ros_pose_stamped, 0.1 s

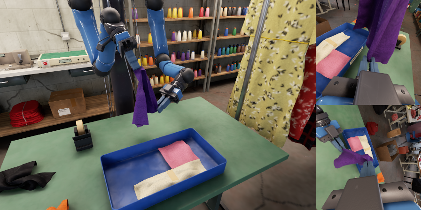R 607 -95 354, 67 19 -72, 75 -17 65, 2. L 611 -6 151, 30 -83 -47, -94 -34 1, 11. Base. Camera 1226 -285 548, -79 36 -49, 42 91 -1
right_pose: {position: {x: 0.6072, y: -0.0946, z: 0.3537}, orientation: {x: 0.687, y: 0.623, z: 0.336, w: 0.165}}
right_gripper: {position: 0.0019}
left_pose: {position: {x: 0.6114, y: -0.0062, z: 0.1513}, orientation: {x: 0.703, y: -0.491, z: 0.419, w: 0.299}}
left_gripper: {position: 0.0106}
base: {forward: 0.0000, left: 0.0000, turn_left: 0.000}

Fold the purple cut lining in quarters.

right_pose: {position: {x: 0.6070, y: -0.0944, z: 0.3527}, orientation: {x: 0.687, y: 0.623, z: 0.335, w: 0.164}}
right_gripper: {position: 0.0029}
left_pose: {position: {x: 0.6108, y: -0.0061, z: 0.1511}, orientation: {x: 0.704, y: -0.493, z: 0.418, w: 0.296}}
left_gripper: {position: 0.0216}
